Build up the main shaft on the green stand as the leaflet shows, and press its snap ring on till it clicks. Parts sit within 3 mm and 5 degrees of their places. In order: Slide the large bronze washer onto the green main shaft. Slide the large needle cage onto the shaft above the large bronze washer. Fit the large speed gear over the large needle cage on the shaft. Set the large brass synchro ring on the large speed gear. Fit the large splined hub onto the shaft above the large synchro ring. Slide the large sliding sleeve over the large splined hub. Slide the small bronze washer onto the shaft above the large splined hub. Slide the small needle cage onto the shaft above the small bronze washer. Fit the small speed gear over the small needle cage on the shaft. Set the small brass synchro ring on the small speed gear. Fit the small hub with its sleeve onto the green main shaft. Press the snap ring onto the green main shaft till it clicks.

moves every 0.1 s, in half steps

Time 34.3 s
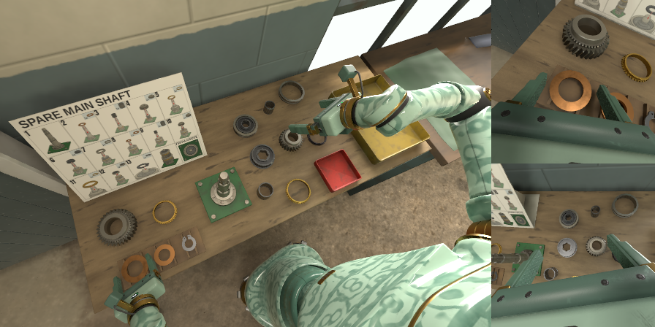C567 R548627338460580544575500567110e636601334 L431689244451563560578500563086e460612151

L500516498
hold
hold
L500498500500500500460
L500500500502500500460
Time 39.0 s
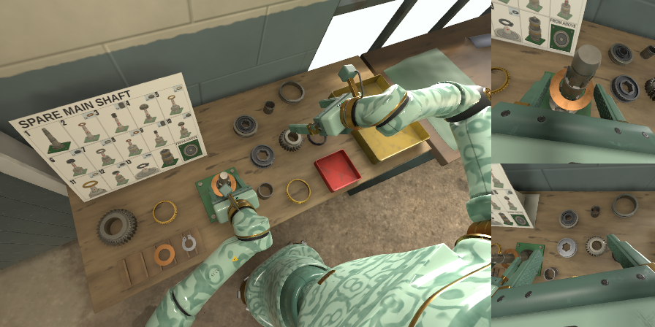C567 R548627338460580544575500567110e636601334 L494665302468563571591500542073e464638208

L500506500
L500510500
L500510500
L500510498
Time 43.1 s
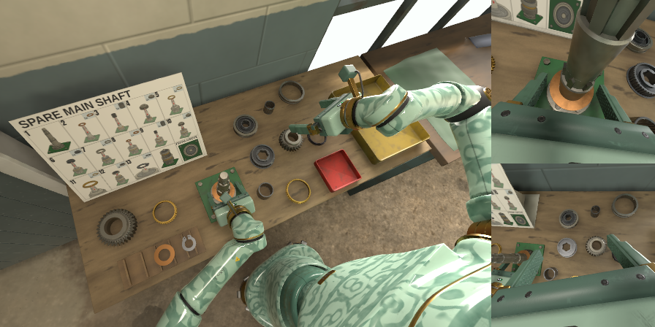C567 R548627338460580544575500567110e636601334 L494683302467562571591501542085e467644206

R500500500500500500460 L500498500
R496508493500498500460 L504488491
R491520486501496502467 L508478481
R482542471503492505500 L510468465
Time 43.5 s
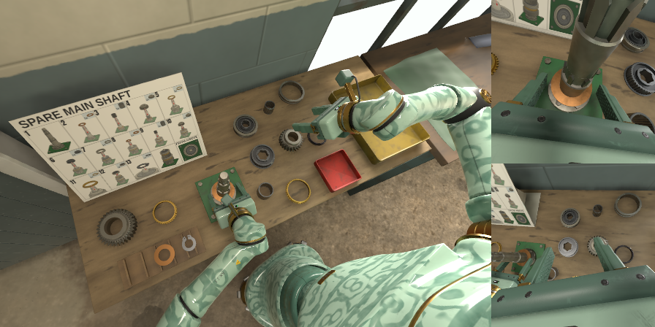C567 R547630336459580544573500568068e636603334 L495681300467562571591501542085e467644205

R473564457505488505500 L507460452500500500525
R468578445505484505500 L494468445
R464582442506482508500 L480484446498498500500
R467584441506480508500 L473498457
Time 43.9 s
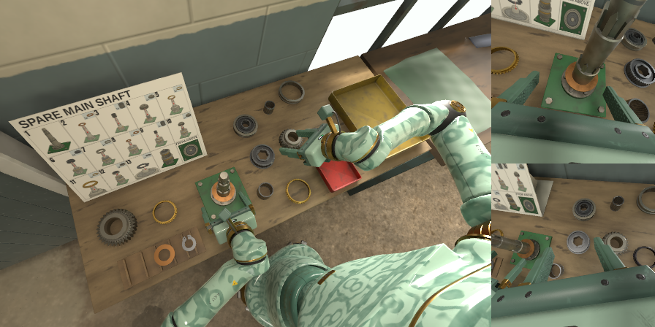C567 R540646325450576542565500576068e632614333 L493675289467562571591501542110e463641197

R469584439506480508500 L472504469500498500500
R472582438504480509500 L455506473500494500500
R472582436504478509500 L431508469498488500500
R474580436506478508500 L409506466499484498500
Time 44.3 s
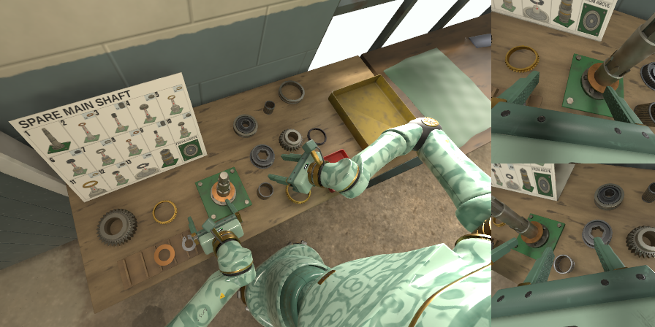C567 R534663312440572536553501585068e629628329 L482677283463563568588500547110e460637188

R475576439506478508500 L397504465500480498500
R481560450505482505500 L388502468500478500500
R489540467503488505500 L388502471498476500500
R496522483501494502500 L387500473498476500500
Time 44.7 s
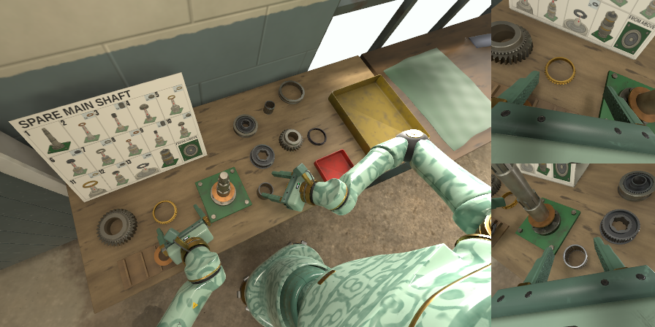C567 R530675303434568532544500590068e627637324 L459678277453564561579500561110e457629178

L390500472500476500500
L389498474500476500500
L387498473500474500500
L389498474498474501500
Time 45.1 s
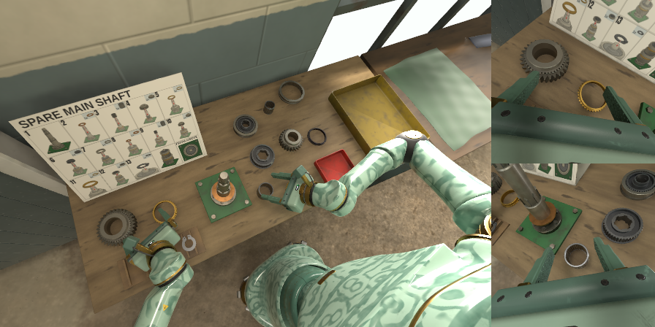C567 R530675303434568532543500590068e627638324 L435678271444564552567499574110e456624173

L395498475498476501500
L418498481500482500500
L445498487500488500500
L473498494
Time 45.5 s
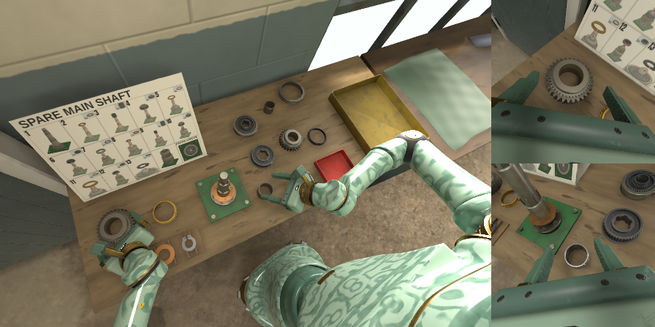C567 R530675303434568532543500590068e627638324 L420678268438565545558500581110e455623173

L490498498500496500500
hold
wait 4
L502500499
hold
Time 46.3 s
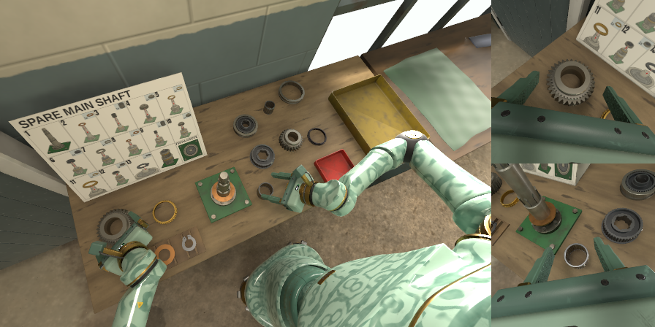C567 R530675303434568532543500590068e627638324 L419678268438565544558500582110e455623173

hold
hold
R498514500
R496528499
R496538499500498500500
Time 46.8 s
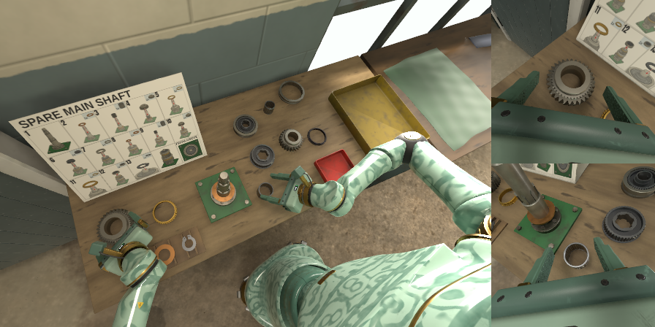C567 R529678303434568532543500590068e627639323 L419678268438565544558500582110e455623173

R496540501
R498540500
R500536498
R502530499
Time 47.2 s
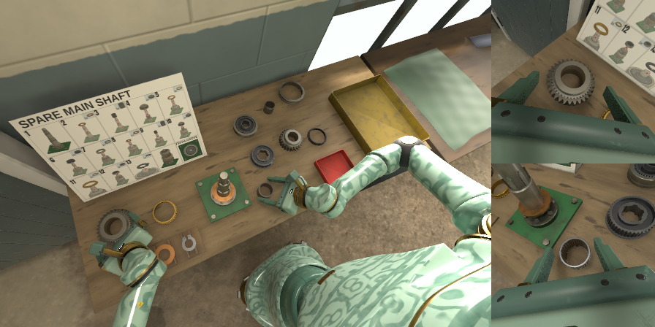C567 R529686303434568531542500591068e628642321 L419678268438565544558500582110e455623173

R502526500
hold
R500506498
R500500498
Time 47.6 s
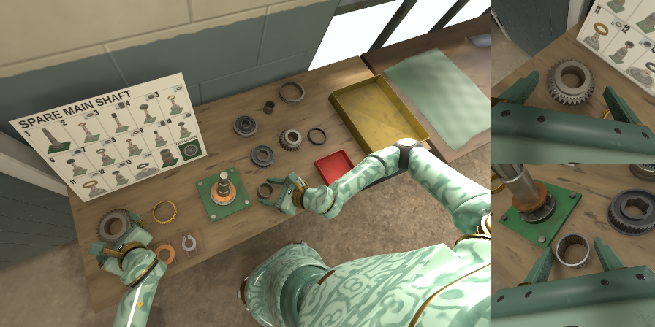C567 R529690303434568531542500591068e628643320 L419678268438565544558500582110e455623173

R500500500500500500460
R500498500500500500460
R502498500500500500460
R502498500500500500490
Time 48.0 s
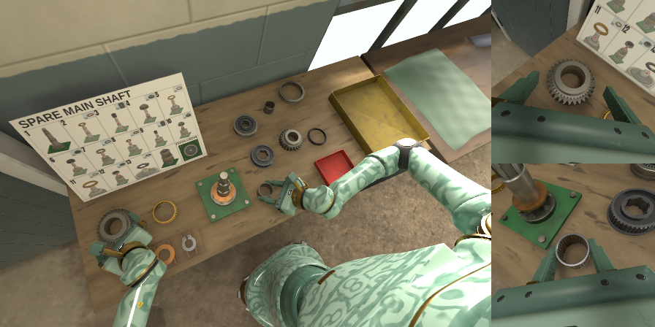C567 R529690303434568531542500591051e628643320 L419678268438565544558500582110e455623173

R500490500500500500490
R500476500500500500490
R495450497
R488424497
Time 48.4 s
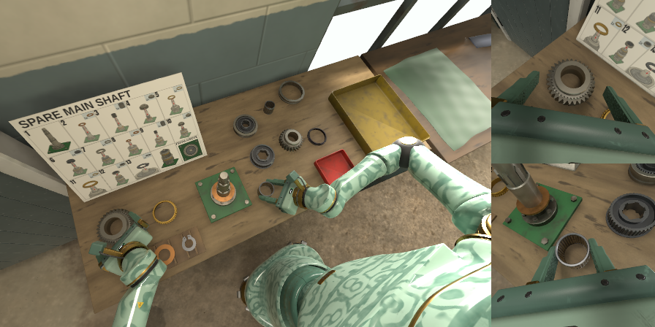C567 R529685303434568531542500591051e627642322 L419678268438565544558500582110e455623173

R477406494
R466398494500502500500
R459396492
R457394492
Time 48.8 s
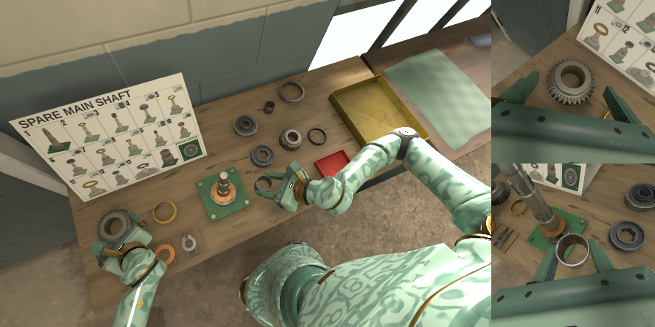C567 R522665302434568531543500590051e618634325 L419678268438565544557500582110e455623173

R457396492
R455396491
R450398492
R446402493502502500500
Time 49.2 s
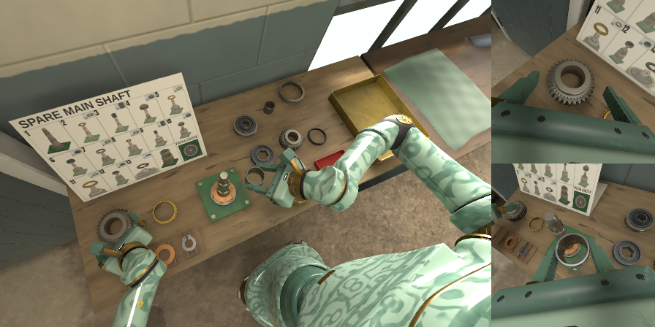C567 R513644300434569531543500590051e604622327 L419678268438565544557500582110e455623173

R444418495
R443442497501500502500
R444470501500498502500
R443494505
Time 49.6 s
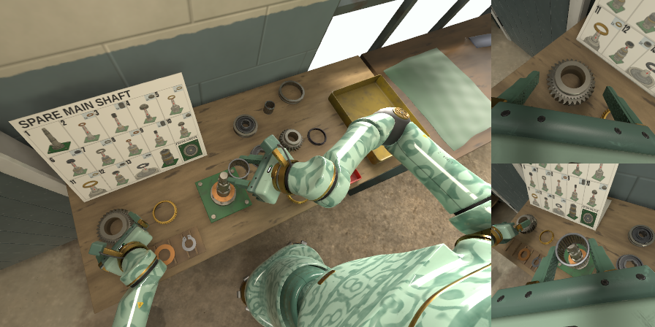C567 R501631300434568532543500590051e592613324 L419678268438565544557500582110e455623173

R452510505
R471518501501498502500
R490516500
R498510500
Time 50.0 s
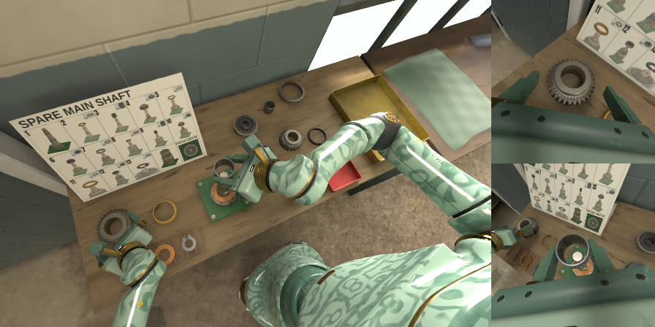C567 R493634301434568531542500591051e588615321 L419678268438565544558500582110e455623173

hold
hold
R502498500
hold
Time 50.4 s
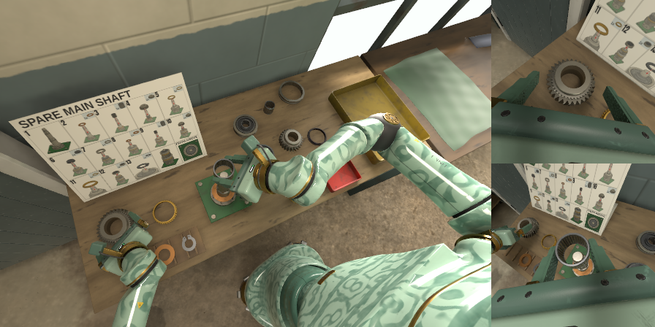C567 R493635301434568531542500591051e588615321 L419678268438565544558500582110e455623173

hold
R502498500
hold
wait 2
R502514499
